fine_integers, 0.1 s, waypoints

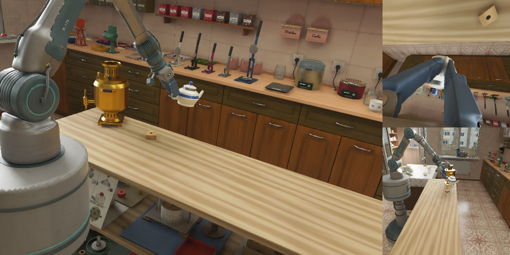R 661 -131 253, 50 -29 -82, 50 86 1, 9. Base. Camera -547 -708 660, 86 34 -39, 40 -91 9
66068,-13108,25287,6630,24483,-2039,903,0,0,0

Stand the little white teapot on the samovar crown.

66631,-5162,28619,3853,24697,-654,4,-4,18,4
